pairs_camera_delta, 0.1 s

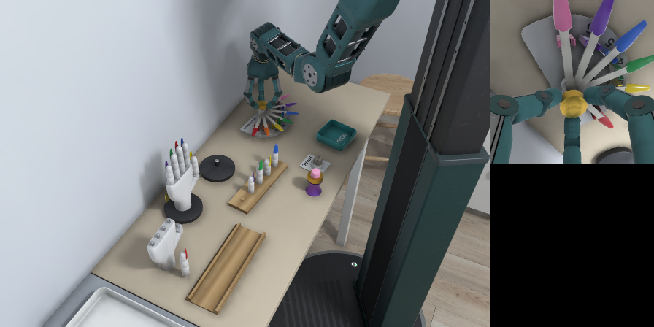R 51 -185 1539, 1 81 59, 6 58 -81, 28, tips 0 -21 152, 20 12 153, -19 11 153. Base. Camera 997, 0 -72 -69

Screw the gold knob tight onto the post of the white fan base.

position x=+0 y=+0 z=+0 rotation rx=+0.0 ry=+0.1 rz=+0.1 grip=-16 thumb thumb_x=+0 thumb_y=+3 thumb_z=-1 index index_x=-6 index_y=-3 index_z=-3 middle middle_x=+5 middle_y=-3 middle_z=-3 | base forward=+0 left=+0 turn_left=+0.0
